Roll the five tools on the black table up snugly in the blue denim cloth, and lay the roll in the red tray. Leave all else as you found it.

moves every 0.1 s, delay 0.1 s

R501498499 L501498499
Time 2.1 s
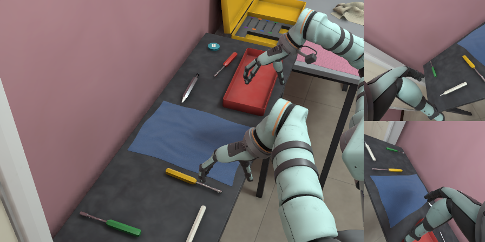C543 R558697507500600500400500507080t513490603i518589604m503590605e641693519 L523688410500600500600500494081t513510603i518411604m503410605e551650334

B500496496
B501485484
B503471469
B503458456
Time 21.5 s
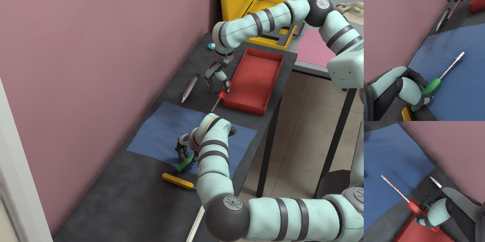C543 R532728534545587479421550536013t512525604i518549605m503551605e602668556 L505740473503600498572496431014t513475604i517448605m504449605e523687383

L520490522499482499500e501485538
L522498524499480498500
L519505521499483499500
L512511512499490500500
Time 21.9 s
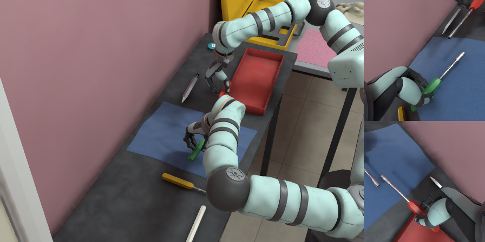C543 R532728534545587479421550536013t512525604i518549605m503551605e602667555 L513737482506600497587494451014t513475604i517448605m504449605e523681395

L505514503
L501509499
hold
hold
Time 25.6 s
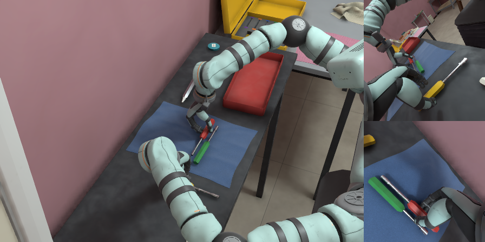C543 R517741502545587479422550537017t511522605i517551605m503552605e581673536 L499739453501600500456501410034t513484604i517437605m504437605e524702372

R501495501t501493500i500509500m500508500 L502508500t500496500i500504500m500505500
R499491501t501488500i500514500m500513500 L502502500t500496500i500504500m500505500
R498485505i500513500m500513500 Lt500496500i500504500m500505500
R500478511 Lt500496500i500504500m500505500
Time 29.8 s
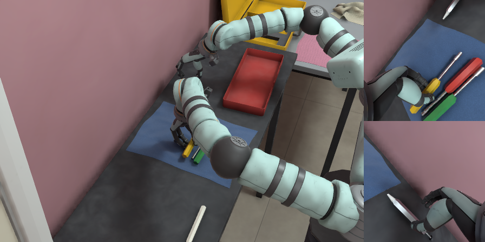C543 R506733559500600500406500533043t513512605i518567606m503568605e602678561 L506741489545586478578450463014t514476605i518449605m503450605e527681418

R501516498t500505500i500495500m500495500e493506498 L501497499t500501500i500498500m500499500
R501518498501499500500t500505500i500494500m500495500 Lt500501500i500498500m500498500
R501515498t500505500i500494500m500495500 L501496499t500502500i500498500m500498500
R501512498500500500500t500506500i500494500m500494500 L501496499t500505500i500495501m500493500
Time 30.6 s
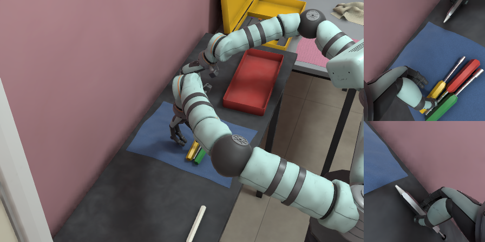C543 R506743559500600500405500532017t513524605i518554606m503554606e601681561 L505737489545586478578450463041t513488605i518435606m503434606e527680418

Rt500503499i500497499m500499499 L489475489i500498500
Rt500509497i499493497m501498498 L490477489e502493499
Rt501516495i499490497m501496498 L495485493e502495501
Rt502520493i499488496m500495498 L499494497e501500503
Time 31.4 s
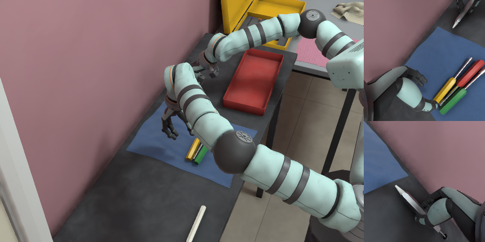C543 R506743559500600500405500532013t513526605i518552606m503552605e601682561 L500727485545587478578450463046t512490605i518432605m503431606e528675416

R501469496500500499500 L505496466503499507500
R501463483499501497500 L507494451504499509500
R500467469497502494500 L508494443505498511500
R498480454496503490500 L508496441506498512500
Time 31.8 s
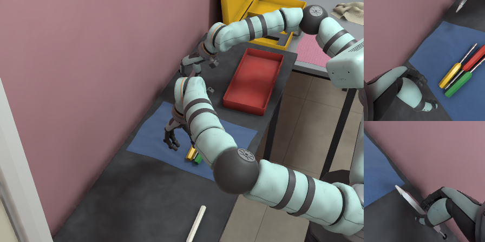C543 R506731555503600498406503533013t513526605i518552606m503552605e601677560 L502726469535592484584462462046t512490605i518432605m503431606e527671398

R497493444495503487500e469491470 L507499441505498511500
R497498441495503486500 L507503441505498511500
R497499440494503486500 L508506442505498511500
R498501441494503486500 L508509443504498511500
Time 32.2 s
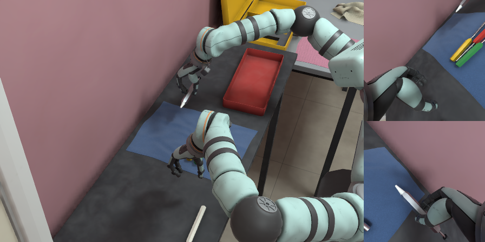C543 R506728530522597491410524536013t513526605i518552606m503552605e591672548 L505727444517598493591482462046t512490605i518432605m503431606e533669368

R498500442494503487500 L507510445504498511500
R498501444494503488500 L507509454504498509500
R499505451495503489500e477509459 L506506466502498506500
R500514469497502493500e483512472 L504502483500499503500
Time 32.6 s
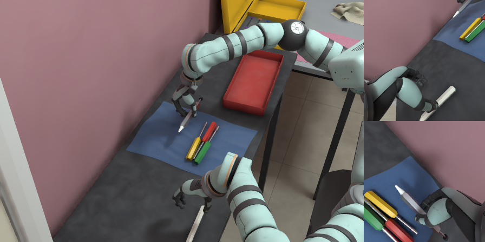C543 R505729504541589481419545537013t513526605i518552606m503552605e579673531 L507732422502600500593498464046t512490605i518432605m503431606e547676343

R501522486498501497500 L502499496500500501500
R501523497
R502521500
R502511500500500500500 L501498500
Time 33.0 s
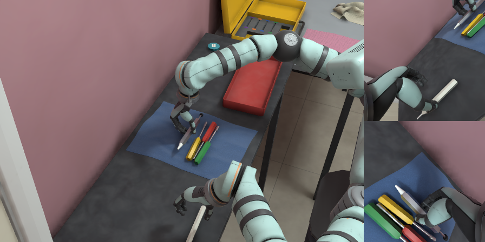C543 R505739498545587478422550537013t513526605i518552606m503552605e574678525 L508732419500600500593500464046t512490605i518432605m503431606e551678339

hold
R502499500
hold
hold
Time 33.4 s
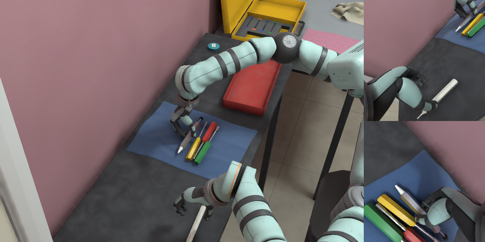C543 R505741498545587478422550537013t513526605i518552606m503552605e574680525 L508732419500600501593500464046t512490605i518432605m503431606e551678339

hold
R502498502 L502498501
R502497503 L502498502
hold
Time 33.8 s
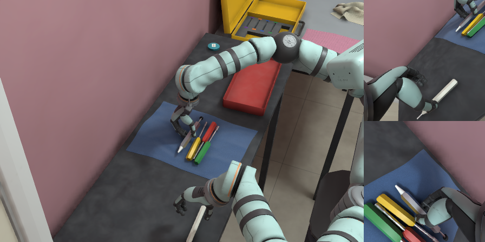C543 R505741498545587478422550537013t513526605i518552606m503552605e574680525 L508732419500600500593500464046t512490605i518432605m503431606e551678339

R502498501
hold
hold
Rt501512496i500491497m500496498 L503505499t500497500i500503500m500504500
R502498500t500504499i500497499m500499499 L504512497t500495500i500505500m500506500
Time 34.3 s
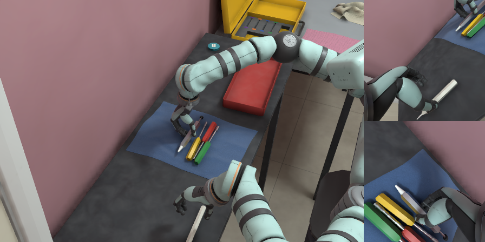C543 R505741498545587478422550537013t513526605i518552606m503552605e574680525 L508732419500600500593500464046t512490605i518432605m503431606e551678339

R502497500t500499500i500501500m500501500 L503517497i500505500
Rt500499500i500502500m500501500 L502519498t500495500i500505500m500506500
R502497501t500499500i500502500m500502500 L502516499t500495500i500505500m500506500
R501496501t500498500i500502500m500503500 L502511500t500495500i500506500m500506500
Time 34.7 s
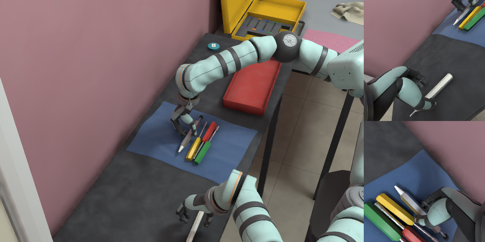C543 R505741498545587478422550537017t513524605i518553606m503554605e574680525 L508740418500600500593500464035t513485605i518437606m503438606e550680339

R500493501t500494500i500507500m500506500 L502505501t500495500i500506500m500506500
R499488502t500489500i500511500m500510500 Lt500494500i500506500m500506500
R500481508t500488500i500513500m500512500 Lt500494500i500506500m500506500
R501476513 Lt500494500i500506500m500506500
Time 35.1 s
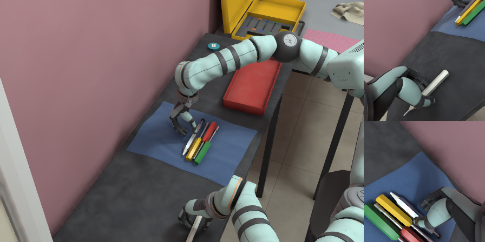C543 R505738499545587478422550537029t513518605i518560606m503560605e574679525 L509743418500600500593500464022t513480605i518444606m503446606e549681339

R502475516e502500504 Lt500493500i500506500m500506500
R503477515 Lt500493499i500506499m500506499
R503486510i500500499 Lt500497499i500502499m500502499
Lt501490497i500505498m501503498
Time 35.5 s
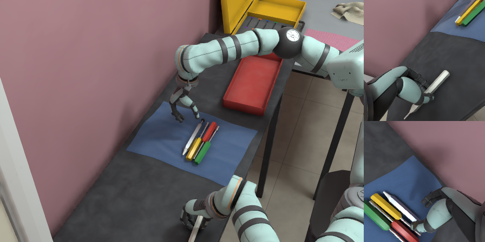C543 R504728505545587478422550537046t513510605i518569606m503569605e576677527 L509743418500600500593500464012t513475606i518450606m503451606e549680339

Lt501484495i499508497m501505497
Lt501481493i499511496m501507497
Lm500507497
hold
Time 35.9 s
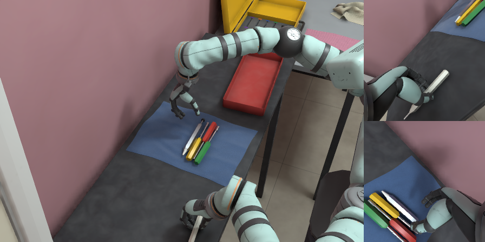C543 R504727506545587478422550537046t513509605i518569605m503569605e576676527 L509743418500600500593500464010t513473605i518451605m504451606e549681339

Lt501483494
R503499500
hold
hold
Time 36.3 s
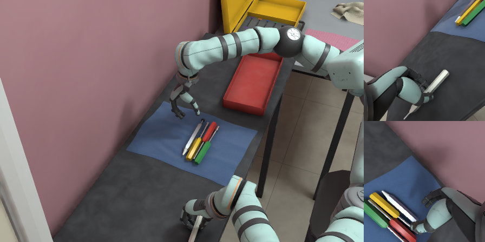C543 R505727506545587478422550537047t513509605i518569605m503569605e576676527 L509743418500600500593500464010t513473605i518451605m503451606e549681339

hold
R516496505501501505500t500506500i500494501m500494500 L501482500
R532494511503501510500t500511500i500489501m500489500 L501466503
R546493516503501513500t500503500i500498500m500499500 L504462517500501500500
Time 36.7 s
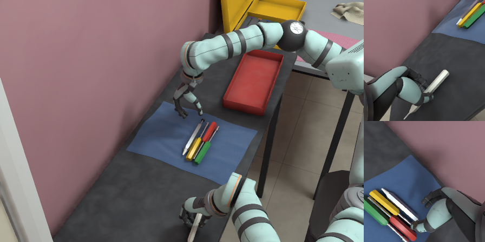C543 R509727507540589479420545539041t513512605i518566606m503566605e579674532 L508739418500600501593500464010t513473605i518451605m503451606e550680339

R554493518503501515500t501509498i500494498m500497499 L505468533e479484527
R556496518503501516500t500503500i500496500m500496500 L505481548499501500500
R555499518503501515500t500504500i500496500 L506492558499502500500
R555501518503501515500t500501500i499500500m501500500 L506497562500502499500
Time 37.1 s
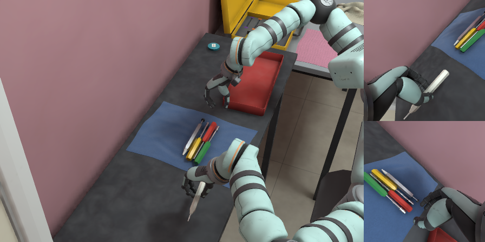C543 R530725515517597484412523542027t513520604i518559605m503560605e601664553 L510728435501600500593499463010t513473605i518451605m503451606e543674349

R554502517503501515500t500509498i500495499m500498499 L507497563500502499500
R546502513502500512500t500502500i500498500m500499500 L508496562500502500500e481489564
R534501509501500509500t500505499i500496499m500497499 L507496562501502500500
R518500505501501505500t500496501i500502501m500500501 L506497562501502500500
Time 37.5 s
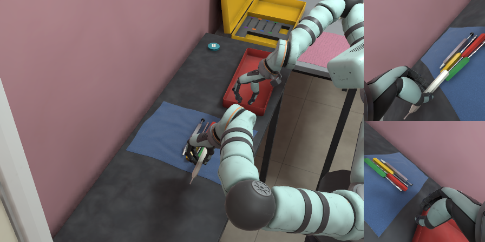C543 R550727522496599487410502543019t513524604i518555605m503558605e626666566 L512727462502600498592497460010t513473605i518451605m503451606e531668376

R506499501 L506498561501502500500
L505500558501502500500
Ri500501500 L505503553501502500500
L504512536
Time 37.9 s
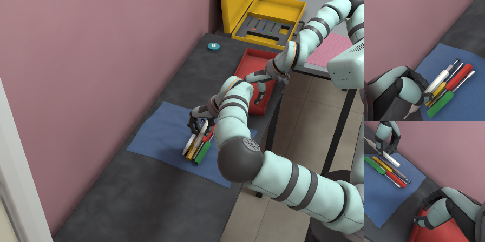C543 R553727523494599488410500544023t513522604i518557606m503558606e631667568 L514727489503600498590496458010t513473605i518451605m503451606e529668403

L502520518
L501524505
L500522499
L500513498
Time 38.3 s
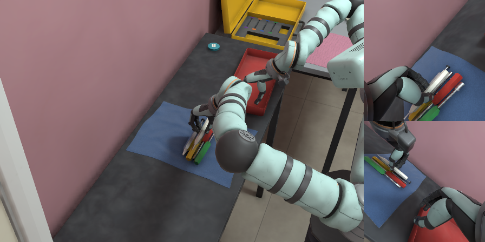C543 R553727523494599488410500544024t513521605i518558605m503558606e631667568 L515736497503600498590497457010t513473605i518451605m503451606e529673414

hold
R501499499
hold
hold
hold
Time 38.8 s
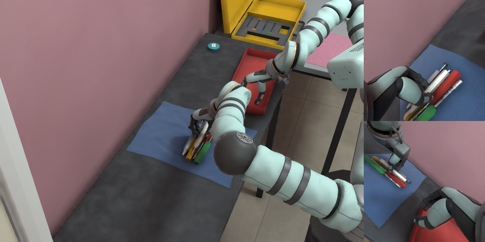C543 R553727523494599488410500544024t513521605i518558605m503558606e631667568 L515739497503600499590497457010t513473605i518451605m503451606e528675415

R500498498 L500498498
R499498498 L500498497
L500499497
L500499498
hold
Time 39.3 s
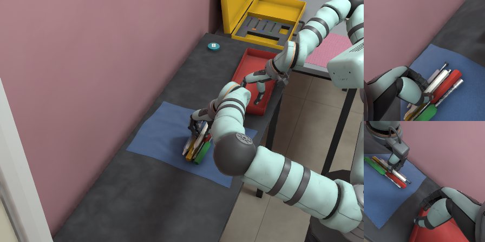C543 R553727523494599488410500544024t513521605i518558605m503558606e631667568 L515739497503600499590497457010t513473605i518451605m503451606e528675414

hold
R498503481 L501498499t500490497i500506498m500504498
R495508464501500502500 L501497499t500499500i500501500m500501500
R493513460e457491482 L500497498t500501500i500499500m500499500
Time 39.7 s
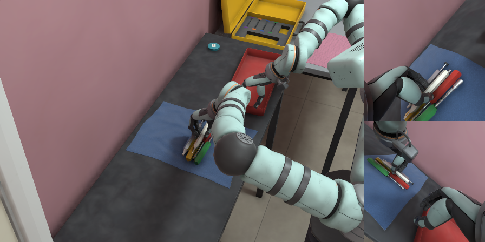C543 R552729518493599488410499544024t513521605i518558605m503558606e628666567 L515739497503600499590497457010t513474605i518451605m503451606e528675414

R494518465501500502500e459496483 L500497498t500501500i500498500m500498500
R498520478e469505489 Lt500501500i500498500m500498500
R500521491e480511496 L501496499t500502500i500497500m500497500
R501520498e487512500 L501492500t500505500i500494500m500493500
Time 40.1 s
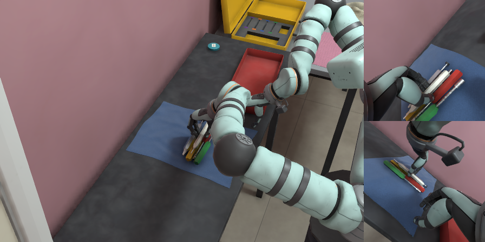C543 R550737506491599489410497544024t513521605i518558605m503558606e611665560 L514738496503600499590497457015t513476605i518448606m503449606e528675414

R501518499e489513501 L501486500t500504500
R501510499e494507501 L501477499t500502500
L501471495
L506473481502500500500m500500499
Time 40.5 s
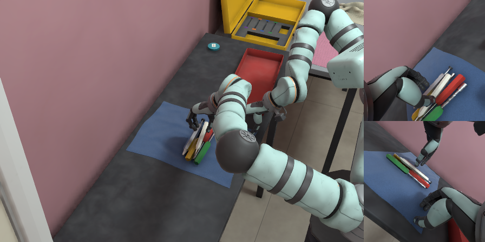C543 R550743506491599489410496544024t513521604i518558605m503558605e607668559 L515731496503600499590497457024t513479605i518443606m503442606e529672413

L512481465504500499500
L515493452505500499500
Rt499499500 L517503446506500500500
Rm500499500 L519510445506500500500
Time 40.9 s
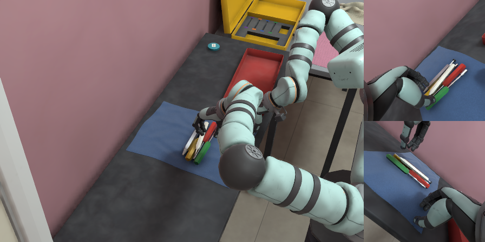C543 R550743506491599489410496544024t513521604i518558605m503558605e607668559 L520725480503600506590500457024t513479605i518442606m503442605e529666398

L518515448505500499500
L514519459504500499500
L511522471
L507523484501500500500
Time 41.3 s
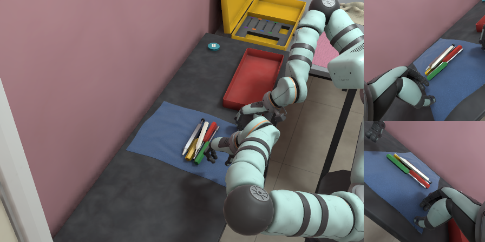C543 R550743505491599489410496544023t512521604i518558605m503557605e607668559 L527732461503599514590504457024t513479605i518442606m503442605e530670375

L503521494
L501519499e495508505
L501517500
L501509500
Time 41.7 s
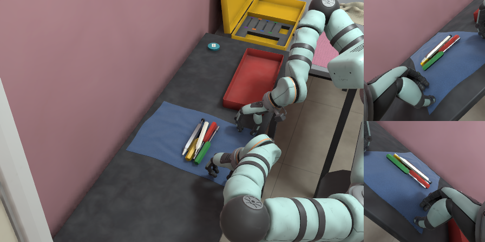C543 R550743505491599489410496544024t512521604i518558605m503557605e607668559 L528742458503599515590504457024t513479605i518442606m503442605e529675373

Rt500499501m500501500 L501502500
hold
hold
Rt500502500i500497500m500497500 Lt500496500i500504500m500502501
Rt500505500i500494500m500495500 L500501500500500500500t500494500i500506500m500505500
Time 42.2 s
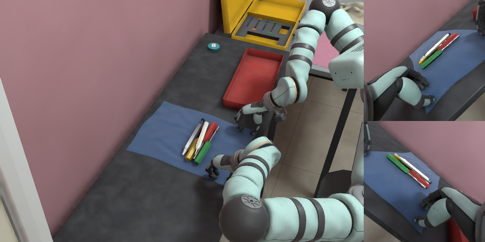C543 R550743505491599489410496544023t512522605i518558605m503558605e607668559 L528743458503599514590504457024t513479605i518442606m503442605e528676374

Rm500495500 Li500506500
Rt500505500i500494500m500495500 Lt500494500i500507500m500506500
Rt500505500i500494500m500495500 Lt500495500i500507500m500505500
Rt500505500i500494500m500495500 Lt500495500i500507500m500505500
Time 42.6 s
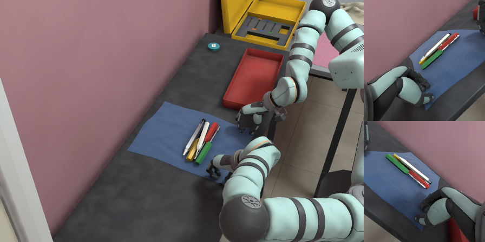C543 R550743505491599489410496544014t513526605i518552606m503553605e607668559 L528743458503599514590504457013t513473605i518449606m503447605e528676374

Rt500505500i500494500m500495500 Lt500494500i500507499m500505500
Rt499505500i500493500m500495500 Lt499494499i500507498m500505500
Rt499506500i500493499m500495500 Lt499494499i500506498m500505500
R501501500t499507500i500493498m500495500 Lt499497499m500505500
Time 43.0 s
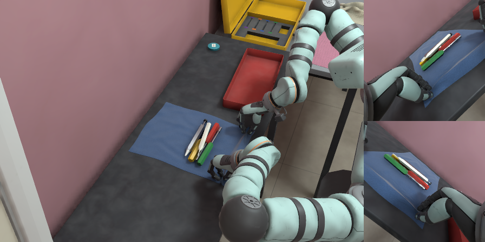C543 R550743505491599489410496544003t513531605i518545606m503548605e607668559 L528743458503599514590504457001t513468605i518456606m503453605e528676374

Rt499502499m500495500 Lt499498499i499501499m500505500
Rm500494499 Li499501500m500503500
Ri499497499m500494499 Lt500488496i498507497m501502498
Rt500510497i499495498m500498499 Lt502478491i498514494m501505497
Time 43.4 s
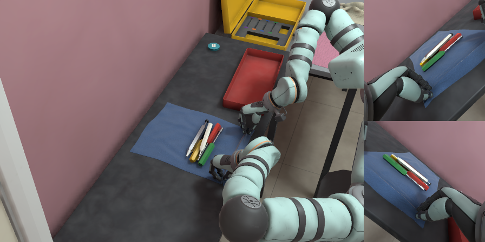C543 R550743505491599489410496544000t513531606i519542605m503543606e607668559 L528743458503599515590504457000t513469605i518456606m503457605e528676374

Rt502520493i498489495m500496497 Lt503471486i498519491m501507496
Rt503529487i497483491m501493495
Rt504531485i497480490m501492495
hold
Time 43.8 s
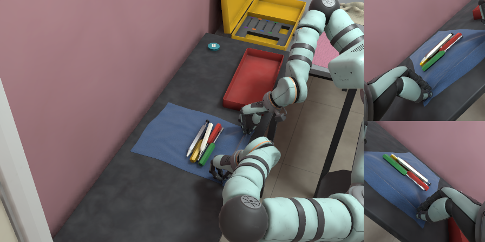C543 R550743505491599489410496544000t513532605i518542605m503542605e607668559 L528743458503599515590504457000t513467605i517457606m504457605e528676374

hold
hold
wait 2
R498494502 L498493501499500499500
R495486504499500499500 L495486502
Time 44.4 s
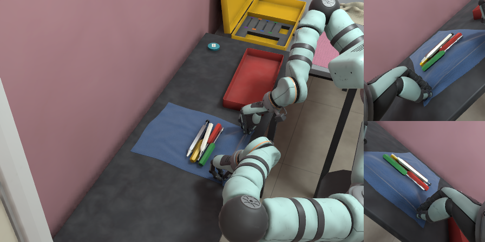C543 R550743505491599489410497544000t512533605i518541605m504542605e607668559 L528743458503599514590503457000t513467605i518457606m504457605e528676374

R495481504499500498500 L494482503500500499500
R495481503t504530485 L495481503500500498500i498519490
R492481504500500499500 L492481503
R489481506499500499500 L488481505499500499500
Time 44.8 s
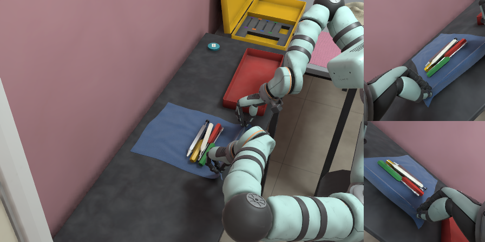C543 R547736507493599488410499544000t512533605i518541605m504542605e610665559 L525736460506599514590501457000t513466604i518457606m504457605e530673373

R485482508 L485482508
R482485510 L482484510
R479490511 L479489510
R478495511 L478495511
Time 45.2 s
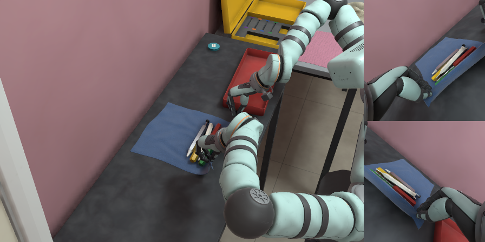C543 R539729511494599487410500544000t512533605i518541605m504542605e612664559 L517729464507599513590499457000t513466604i518456606m504457605e530671374

R478501511 L477502511
R479507511 L479507510
R482512509 L482512508
R486514508 L486514507
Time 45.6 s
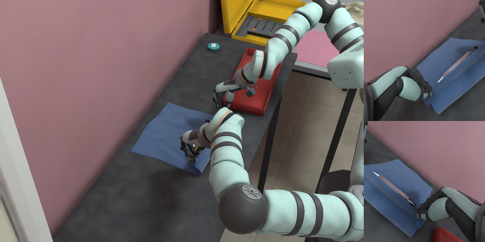C543 R529731515494599487410501544000t512533605i518541605m504542605e608666559 L507731468507599512590499457000t513466604i518456606m504457605e528673378

R492509504 L492510503
hold
R502499500
hold
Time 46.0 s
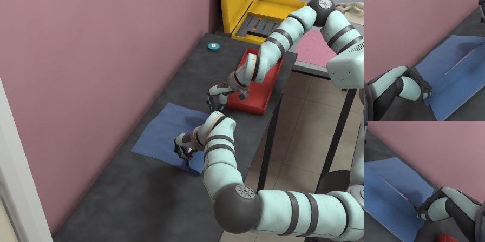C543 R526734517494599487410500543000t512533605i518541605m504542605e605669559 L504735470507599513590499457000t513466604i518456606m504457605e526676380

hold
hold
hold
R499499502499500496500t504529486i497482491 L499498501498500497500t503475487i497518491
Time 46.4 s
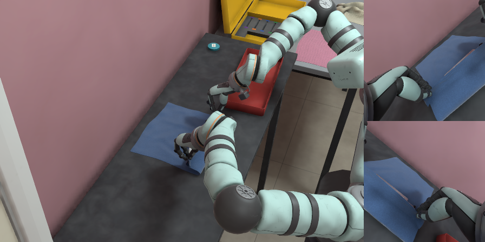C543 R526735517494599487410500543000t512533605i518541605m504542605e605670559 L504735470506599513590500457000t512466604i518456606m504457605e526676380

R498499503497500494500t502519491i499491495m500498497 L497498502497500494500t502484493i498510495m500502498
R497499503498500496500t501501498i500506500m500509500 L496498502498500496500t501502499i499494500m499492500
R497499503t500489499i500515500m500515500 L497499502t500513500i499486500m499488500
R498498502t500486500i499516500m500514501 L497498502t501516501i500486500m499487501
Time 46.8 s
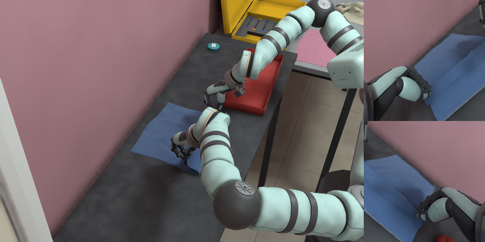C543 R524735518500599485410506543000t513533604i519545605m503547604e604670558 L502734471512599510590493457001t513466603i518453606m504452605e526676382

R497498501i498512500m500508501 L496498502i500490500
R490497505500500501500t500495500i499505500 L490497505501500501500t500505500i500497499m500497500
R481495510501500503500e491504496 L481495510502500503500e497501512
R469491518503500506500e488505494 L469491518503500506500i500501500e496505521
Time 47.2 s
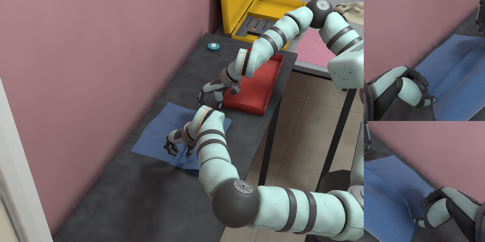C543 R520734520499599485410506543024t513521604i518558605m503558605e603670558 L498734473511599511590495457025t513479604i518442605m503442605e525677384

R459489525504500507500e483510493 L459488525503500507500e494511527
R452497527503500505500e475518489 L452497527502500505500e494517533
R452508525501500503500e470524486 L452508525e495522538
R464517518 L463517519501500502500
